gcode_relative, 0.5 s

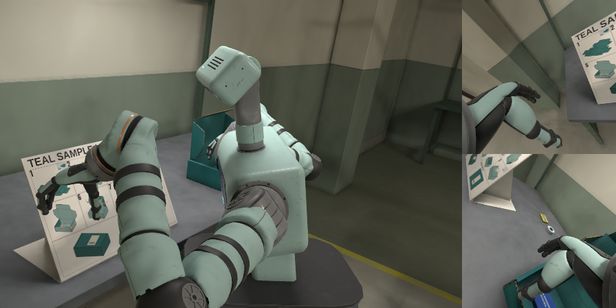R 70 -537 909, 2 11 -99, 99 -12 0, 74, tips 13 -4 104, 18 83 105, 3 82 105. L 438 221 1052, 5 -15 -99, -99 10 -7, 75, tips 13 5 104, 18 -83 106, 3 -83 106. Base. Camera 285 960 1441, -15 -93 -32, -98 12 14

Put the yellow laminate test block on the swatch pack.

T1 G91 G1 X109.0 Y46.7 Z-16.4 A0.2 B0.1 C8.7 S74.2
T2 G91 G1 X0.5 Y-0.4 Z-0.3
